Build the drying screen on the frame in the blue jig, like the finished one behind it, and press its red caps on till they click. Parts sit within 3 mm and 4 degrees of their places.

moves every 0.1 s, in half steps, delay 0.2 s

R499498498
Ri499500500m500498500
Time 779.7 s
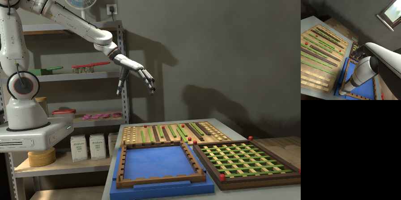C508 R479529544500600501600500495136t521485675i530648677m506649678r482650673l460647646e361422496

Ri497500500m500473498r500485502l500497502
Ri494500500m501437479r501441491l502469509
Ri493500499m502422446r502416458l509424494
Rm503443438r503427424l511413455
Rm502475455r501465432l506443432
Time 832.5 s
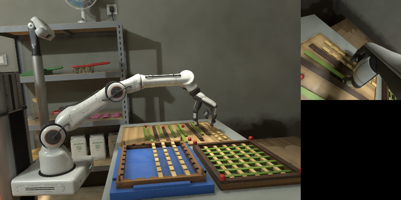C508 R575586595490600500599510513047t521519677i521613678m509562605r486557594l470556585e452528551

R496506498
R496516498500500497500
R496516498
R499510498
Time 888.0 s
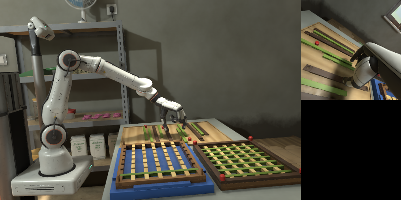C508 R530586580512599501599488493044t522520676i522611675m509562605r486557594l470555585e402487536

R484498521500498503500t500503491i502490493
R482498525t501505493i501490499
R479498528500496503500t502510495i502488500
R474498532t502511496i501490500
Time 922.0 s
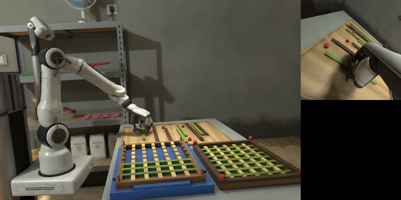C508 R482598604500600501600499507000t524551654i526581656m509562596r486557585l470557577e385484531

R499484498t501508497i501493497m500500496r499501497l500501497
R500464497
R502442490500508497500m500501497r499502498l500501498
R504432476500518497500
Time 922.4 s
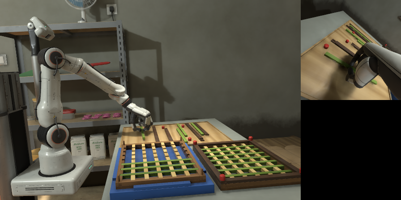C508 R482592603501600501600499507000t524551655i526581657m509562591r486558582l469559574e384483529

R507432450499526498500t501508496m500502498r500502498l500501499
R513438424499532498500
R516452406499536498500
R518470397497538497500
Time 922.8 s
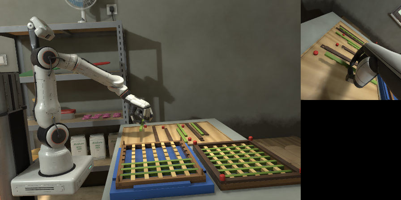C508 R484579591503600501599497486000t524551655i526581657m509564589r486560580l469560572e378483523

R517486389497538497500
R517494389497536497500
R519496388495538497500
R517500389495538497500
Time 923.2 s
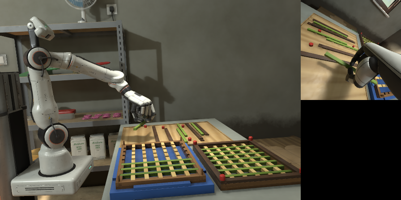C508 R488576571505600501593496462000t524551655i526581657m509564589r486560580l469560572e372484519

R519500391495538497500
R519500391495536497500
R519500391495536497500
R519500388495538497500
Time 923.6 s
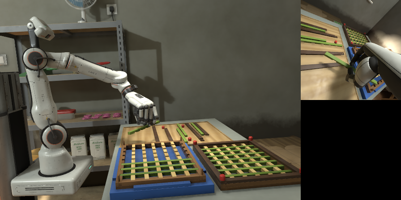C508 R492576547506600498579494439000t524551655i526581657m509564589r486560580l469560572e370484520

R519500388493538498500
R519500391493538498500
R519500391494538499500
R519500391493536498500
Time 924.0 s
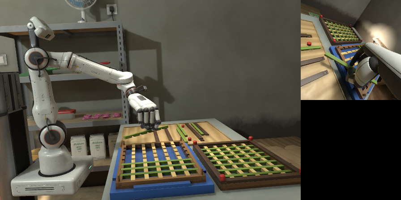C508 R496576523506600494558492419000t524551655i526581657m509564589r486560580l469560572e374483523

R519502388493538498500
R519502391493538498500
R519504391493536498500
R517510395493536498500
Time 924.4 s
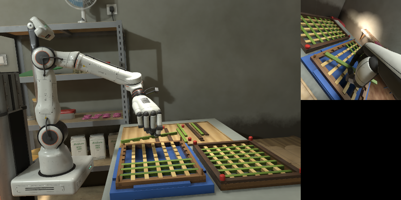C508 R500576499504599491534490407000t524551655i526581657m509564589r486560580l469560572e384483525

R516516406494532499500
R514520426494526499500
R507526450494520499500
R504530473496512498500
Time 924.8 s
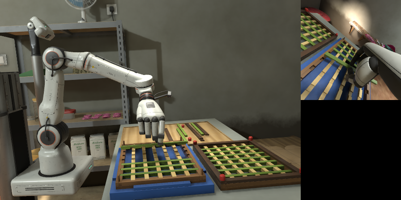C508 R504579479502599488512488401000t524551655i526581657m509564589r486560580l469560572e396485524

R501518489
R499506496497502500500
hold
hold
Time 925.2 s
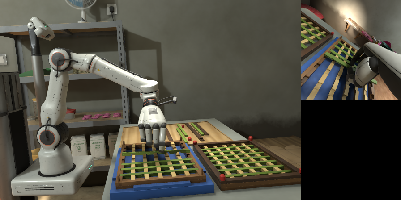C508 R505583476502599486505486401000t524551655i526581657m509564589r486560580l469560572e401486523

R497508500500500497500
R497516500501502494500
R497516500499502496500
R500512500
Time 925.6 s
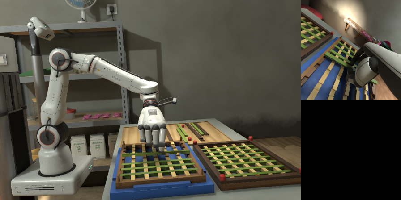C508 R505586476504599486504486401000t524551655i526581657m509564589r486560580l469560572e401486523

R498506501
R498502504
R498502507
R498502507
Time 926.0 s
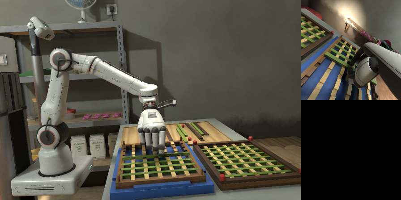C508 R505587476504599485504485401000t524551655i526581657m509564589r486560580l469560572e401486524

R498502504
R498502501502500499500
R499504498508500501500
R497506497516500500500
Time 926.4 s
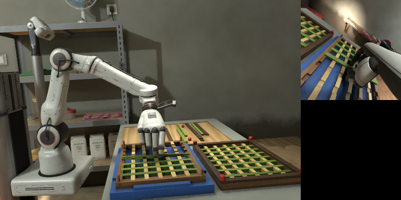C508 R505588477504599486504486401000t524552654i526581657m509564589r486560580l469560572e401486524

R499508496518500500500
R499510496517500502500
R497510497511500501500
hold
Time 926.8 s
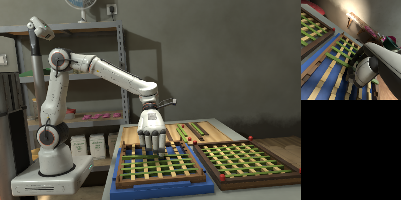C508 R505589477504600498504497400000t524552654i526581657m509564589r486560580l469560572e401486522

hold
R497502503
R498498504
hold
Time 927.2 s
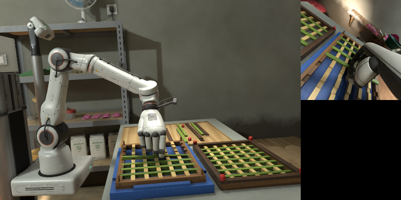C508 R505589477504600500504500400000t524551654i526581657m509564589r486560580l469560572e401486522

R500500503
R500502503
R501502502
R502504499
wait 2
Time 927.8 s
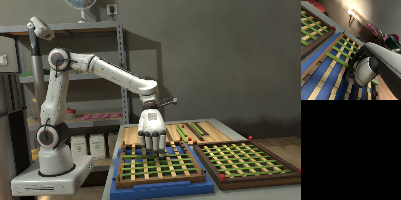C508 R505588477504600500504500400000t524552654i526581657m509564589r486560580l469560572e401486522

R500506497
R499508498
R496510498
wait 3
R497502500
R497500503
R497500503
hold
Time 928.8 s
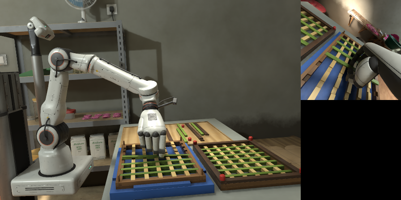C508 R505589477504600500504500400000t524552654i526581657m509564589r486560580l469560572e401486522

R496502501
R493502501
R493502498
R496504495
hold
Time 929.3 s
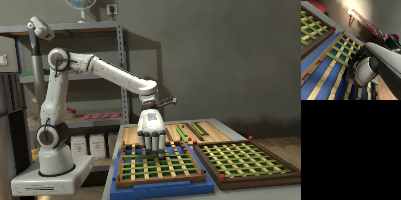C508 R504589477504600500504500400000t525551654i526581657m509564589r486560580l469560572e400486522

R497506497
R499508498
R500510500
hold
R499508498
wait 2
R499502498
R499498498
R499494498
R499488498
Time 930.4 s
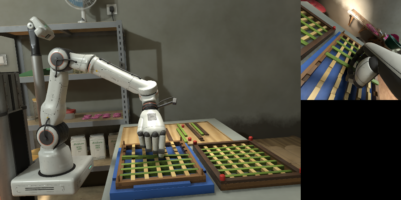C508 R505589477504600500504500400000t524551654i526581657m509564589r486560580l469560572e401486522

R500482500
R500476500497500500500
R499480498484500500500
R497490497473500499500
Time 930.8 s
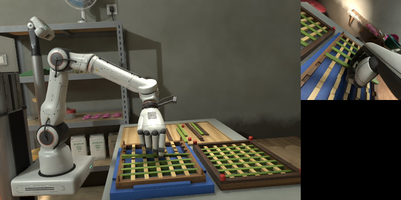C508 R505585477504600499504499400000t524551654i526581657m509564589r486560580l469560572e400486522

R500496500480500498500
R500498500492500499500
hold
R499500498
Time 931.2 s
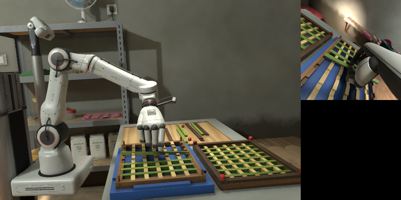C508 R505584476504599486504486401000t524551654i526581657m509564589r486560580l469560572e400486524

R499500498502500499500
R499506498503500497500
R499512498505502496500
R499514498505502496500
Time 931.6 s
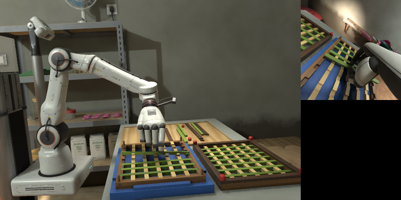C508 R505584476505599486504486401000t524551654i526581657m509564589r486560580l469560572e400486523

R497512500t502509496i501493497r499501499
R497506503
R498502504
R498502507
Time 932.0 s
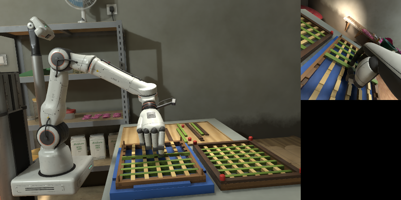C508 R505587476507599488503488401000t524552654i526581657m509564589r485561580l469560572e400486523

R499500506
R498500504
R498502501
R499504498507500499500
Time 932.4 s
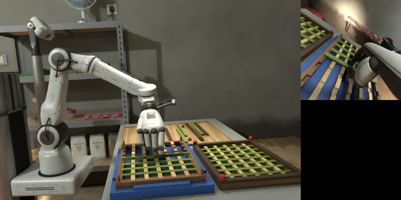C508 R505587477507599488503488401000t524552654i526581657m509564589r485561580l469560572e400486523

R499508496516500500500
R499508496518500500500
R499508496517498502500
R497504497511498501500
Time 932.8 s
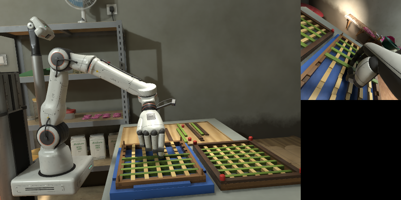C508 R505589477506600497503497400000t524552654i525582658m509564589r485561580l469560572e400486522

hold
hold
Rt501506497i501494497
R498504501t500502499i500498499
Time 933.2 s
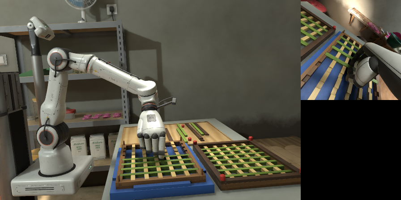C508 R505589477506600502504502400000t524552654i526581657m509564589r485561580l469560572e400486522

Rt500499500i500501500
R497502500t500498500i500502500
R497500500t500498500i500503500
R499496498t500497500i499504500
R500484500t500497500i499504500
